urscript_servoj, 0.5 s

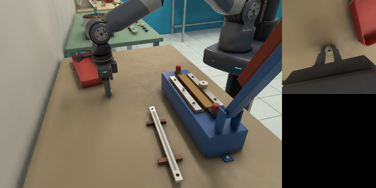R joints 16 70 41 0 70 13, 673 -174 17, 0 0 -100, -49 -87 0, 25. Torso joints 496. Base. Camera 983 391 399, -54 -65 -54, -74 67 -5
servoj([0.2774, 1.2153, 0.7087, -0.0006, 1.2148, 0.2309])
rq_move(197)
set_torso([0.496])
set_base([0.000, 0.000, 0.0000])

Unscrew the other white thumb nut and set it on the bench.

servoj([0.2770, 1.2165, 0.7108, -0.0006, 1.2121, 0.2307])
rq_move(151)
set_base([0.000, 0.000, 0.0001])
